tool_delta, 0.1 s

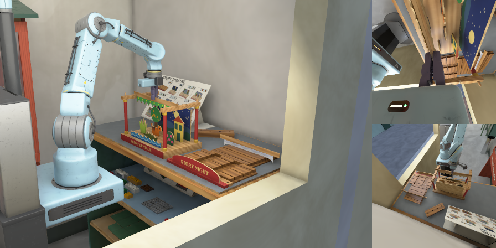R -136 365 1675, 1 100 0, 76 -1 65, 3. Camera 603, 0 28 96, 100 -1 0

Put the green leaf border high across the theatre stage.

R500500501500500500515
